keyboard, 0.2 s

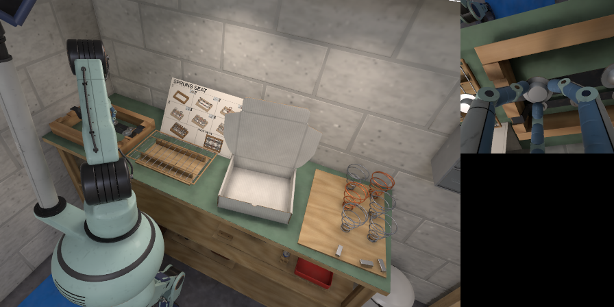R -532 806 1052, 1 100 0, -39 1 92, 34, tips 0 -22 147, 23 13 147, -23 14 147. Base. Camera 1715, 5 67 74, 100 -7 0

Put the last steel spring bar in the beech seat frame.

> x15 B 0 18 0.0
